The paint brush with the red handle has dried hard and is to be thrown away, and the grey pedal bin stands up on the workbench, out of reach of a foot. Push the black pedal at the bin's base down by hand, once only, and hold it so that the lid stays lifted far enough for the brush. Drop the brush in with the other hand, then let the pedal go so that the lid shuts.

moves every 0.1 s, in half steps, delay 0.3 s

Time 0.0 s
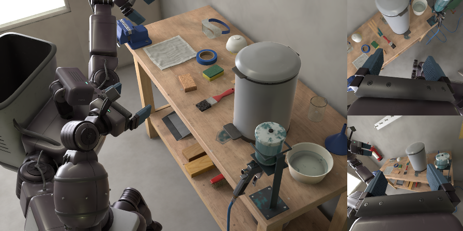C544 R462672446561512578575522438094e427732355 L465672558565576495469520407094e414689626

hold
R502506504 L503506502
R508514510 L509516508500496500500
R519530522497500501500 L520534518497492501500e508522513
R529548533494500501500 L529552526497488501500e499534521
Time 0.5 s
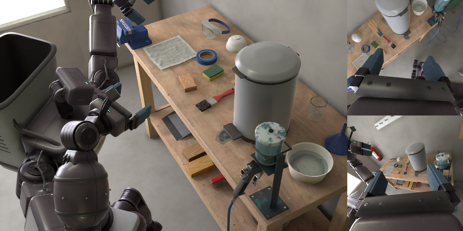C544 R462672446561512578575522438094e427732355 L465672558565576495469520407094e414689626

R536562543493500500500 L536568533497486501500e490540522
R539570550493500500500 L543576537496484502500e468536520
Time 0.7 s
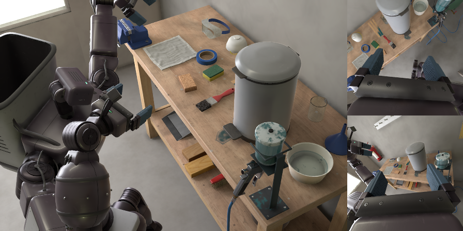C544 R463674447561512578575522438094e427733355 L467674559565576496471520406094e416690627

R543574552492500502500 L546582539496484502500e448530514
R543578554492500502500 L546586542496482502500e445526507
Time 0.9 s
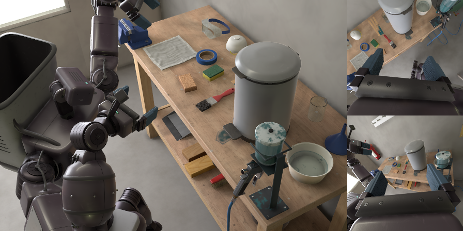C544 R467679451561514578575521437094e429735356 L470681562565576498475519405094e416694629

R547582557492500502500 L548590543497480501500e467530510
R549582556492500502500 L553590544497480501500e475526510
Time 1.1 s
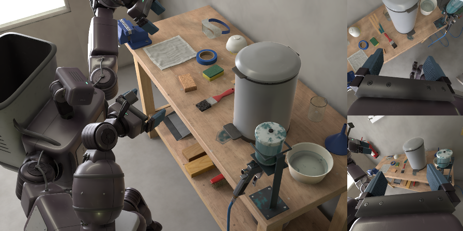C544 R471687456561516578575519437094e432738357 L475689566564577500481517403094e413698632

R548582558492500502500 L553590544496480499470e472514503
R546582558492500502500 L549588546496480499500
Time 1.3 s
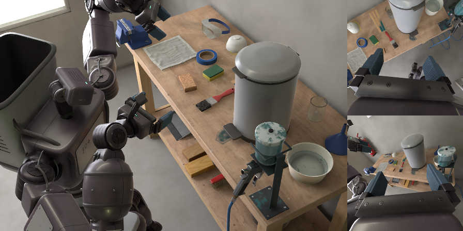C544 R475695462561519577575517436094e435741360 L479698570564577504487515402094e407701633

R547582557492500502460 L547588545497480501500
R549582556492500502460 L552590546497480501500
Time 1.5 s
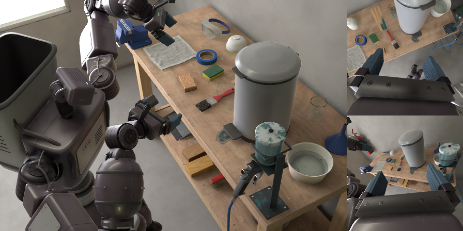C544 R481704468561522577575516436094e439744363 L485708575563577507494514401094e405704634

R549582556492500502460 L553590544497480498500
R547580557493500500500 L550590544497482498500e516490498
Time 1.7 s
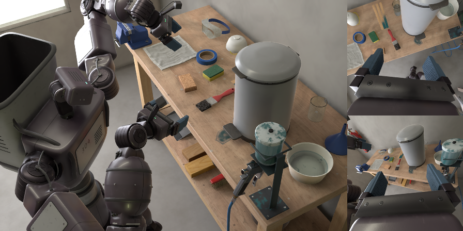C544 R485712475560524576575514436094e443748368 L490717580563577510501512401089e402704633

R544580557493500500500 L550588544497482498500e528492501
R547582557492500502500 L553590544497480498500e538492501
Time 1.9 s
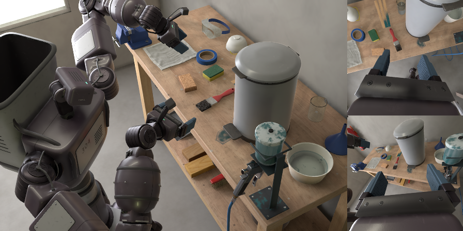C544 R491721481560527575575513435094e447753372 L496727584562577514508511401064e401703633

R547582557492498502460 L553590544497480498500e545494501
R547582557492498502460 L553590544497480498500
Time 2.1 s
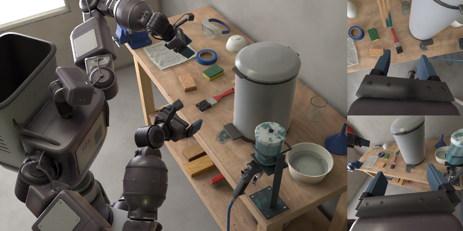C544 R495729487560529575575511435093e450758377 L500737589561577517514510402064e402702633

R545580556492500502460 L550588544498480496500
R545582556492500502460 L549590546498480496500
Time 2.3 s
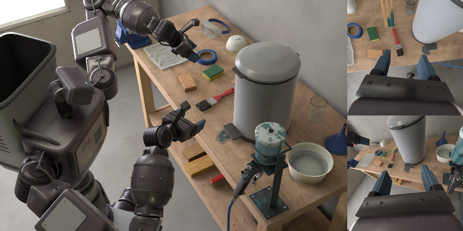C544 R500738493560531574575510435064e453762383 L506746593560577520522508403064e405701633

R546582554492500502472 L550592544497480498500
R546582554492500502500e514524552 L550592544497480498500
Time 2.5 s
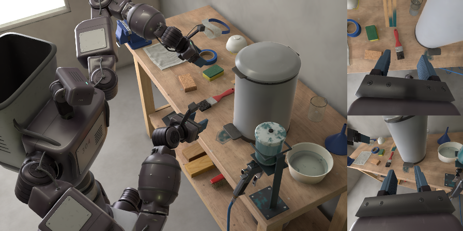C544 R505747499559534573576508435035e455766388 L511756598560577523528507404064e411701633

R545582556493498500500e514520552 L550592544498480496500
R545582556493498500500e514520555 L548592543499480494500
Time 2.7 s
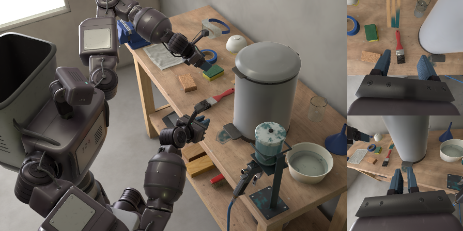C544 R510755505559536572576507435006e457769394 L516765602559576527535506407064e417702633

R546584554492500502500e512520558 L546590539498482496500
R544582553492500502500 L544584536498484496500
